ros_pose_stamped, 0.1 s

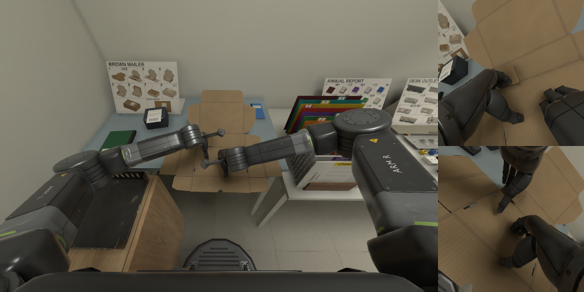R 435 -21 18, -2 0 -100, 98 21 -2, 72, tips 15 3 125, 21 90 125, 4 91 125, -13 91 122, -28 92 108. L 520 63 40, -1 -16 -99, -99 -15 3, 83, tips 15 2 125, 21 -95 126, 4 -97 125, -13 -96 122, -27 -95 107. Base. Head 0 49. Camera 70 0 586, 66 0 -75, 0 -100 0
right_pose: {position: {x: 0.4353, y: -0.0206, z: 0.0182}, orientation: {x: -0.627, y: -0.779, z: 0.007, w: 0.008}}
right_gripper: {position: 0.0724}
right_thumb: {thumb_x: 0.0149, thumb_y: 0.0035, thumb_z: 0.1246}
right_index: {index_x: 0.0213, index_y: 0.0905, index_z: 0.1255}
right_middle: {middle_x: 0.0040, middle_y: 0.0912, middle_z: 0.1250}
right_ring: {ring_x: -0.0128, ring_y: 0.0912, ring_z: 0.1219}
right_little: {little_x: -0.0276, little_y: 0.0916, little_z: 0.1084}
left_pose: {position: {x: 0.5203, y: 0.0626, z: 0.0403}, orientation: {x: 0.756, y: -0.650, z: 0.047, w: 0.063}}
left_gripper: {position: 0.0829}
left_thumb: {thumb_x: 0.0152, thumb_y: 0.0020, thumb_z: 0.1245}
left_index: {index_x: 0.0209, index_y: -0.0954, index_z: 0.1256}
left_middle: {middle_x: 0.0039, middle_y: -0.0965, middle_z: 0.1253}
left_ring: {ring_x: -0.0129, ring_y: -0.0964, ring_z: 0.1217}
left_little: {little_x: -0.0275, little_y: -0.0954, little_z: 0.1067}
base: {forward: 0.0000, left: 0.0000, turn_left: 0.000}
head: {pan: 0.001, tilt: 0.851}

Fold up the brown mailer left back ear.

right_pose: {position: {x: 0.4330, y: -0.0217, z: 0.0094}, orientation: {x: -0.625, y: -0.780, z: 0.018, w: 0.017}}
right_gripper: {position: 0.0755}
right_thumb: {thumb_x: 0.0147, thumb_y: 0.0036, thumb_z: 0.1246}
right_index: {index_x: 0.0212, index_y: 0.0907, index_z: 0.1254}
right_middle: {middle_x: 0.0051, middle_y: 0.0975, middle_z: 0.1268}
right_ring: {ring_x: -0.0127, ring_y: 0.0909, ring_z: 0.1219}
right_little: {little_x: -0.0277, little_y: 0.0922, little_z: 0.1082}
left_pose: {position: {x: 0.5230, y: 0.0605, z: 0.0382}, orientation: {x: 0.756, y: -0.650, z: 0.048, w: 0.064}}
left_gripper: {position: 0.0828}
left_thumb: {thumb_x: 0.0153, thumb_y: 0.0021, thumb_z: 0.1245}
left_index: {index_x: 0.0213, index_y: -0.0954, index_z: 0.1253}
left_middle: {middle_x: 0.0038, middle_y: -0.0965, middle_z: 0.1255}
left_ring: {ring_x: -0.0127, ring_y: -0.0968, ring_z: 0.1217}
left_little: {little_x: -0.0275, little_y: -0.0967, little_z: 0.1065}
base: {forward: 0.0000, left: -0.0001, turn_left: 0.000}
